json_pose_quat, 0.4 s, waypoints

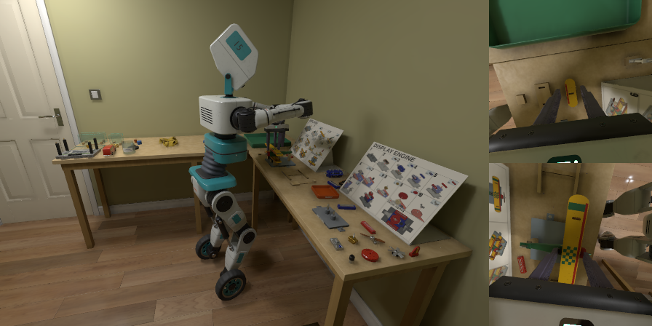R 402 7 109, 0 0 -100, -96 29 0, 64. L 583 176 59, 0 0 -100, 96 -29 0, 50. Base. Camera -490 -1144 563, 47 81 -36, 87 -50 2
{"right": {"position": [0.402, 0.007, 0.109], "rotation": [0.000, -0.596, 0.803, -0.002], "gripper": 0.064}, "left": {"position": [0.583, 0.176, 0.059], "rotation": [0.002, -0.804, -0.594, -0.001], "gripper": 0.050}, "base": [0.000, 0.000, 0.000]}

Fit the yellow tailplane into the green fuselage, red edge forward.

{"right": {"position": [0.397, -0.011, 0.138]}, "left": {"rotation": [0.002, -0.806, -0.592, 0.001]}}
